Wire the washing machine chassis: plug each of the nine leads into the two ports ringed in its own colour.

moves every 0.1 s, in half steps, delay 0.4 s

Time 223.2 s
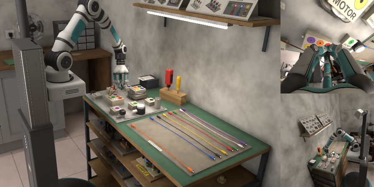C523 R470675701506596471517471406006t500490646i510497646m507509647r493509647l490497647e427540660

R508500614501472496500t500528479i464512464m475469465r525468464l539513463
R508502614501474498500t500526481i465511467m476470468r524469467l537513466
R508506612499476497500t499529477i462512461m474467462r526467461l540513460
R510514602499478497500t499531474i460513456m472465457r527464456l543514455
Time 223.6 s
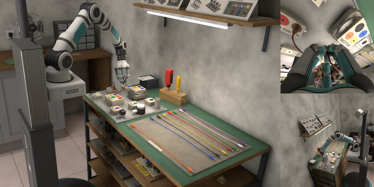C523 R473674726512596473534471411006t500490646i510497646m507509647r493509647l490497647e426549671

R506524588501482498500t499533472i458513453m471464454r528463453l544514452
R505534558
R503538530503496499500
R501524509
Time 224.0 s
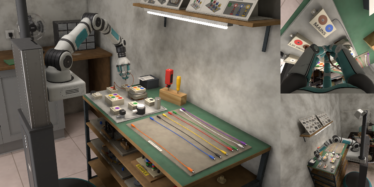C523 R475675750518595475550469419006t500491646i509497646m507509647r493509647l490497647e426565683

R500508500t499528478i462512462m474468463r526466462l540513461
Rt499524483i467510470m476472471r523471470l535512470
Rt499524483l535512469
Rt499524483
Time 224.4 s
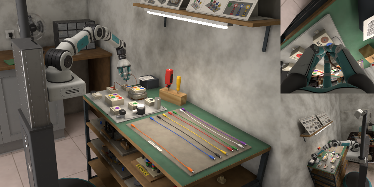C523 R476683762520595476555469423006t500491646i509497646m507509647r493509647l491497647e426582690

R499500496502500501500
R502504494503500503500
R502510494505500506500
R501516496
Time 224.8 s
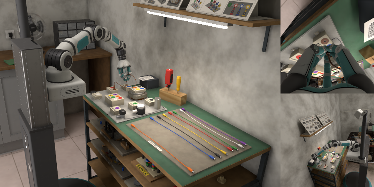C523 R476683762520595476555469423006t500491646i510497646m507509647r493510647l490497647e426583690

R499518497
R499514497
R499510497
R499508497
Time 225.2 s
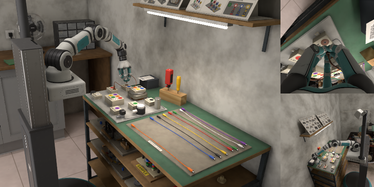C523 R476685761518596478556472422006t500491646i510497646m507509647r493510647l490497647e427582690

R499510497
R499514497
R499518496t499527480i463510464m474469465r525468464l539513463
R500522494t499530476i460511458m472466459r527465458l542514457
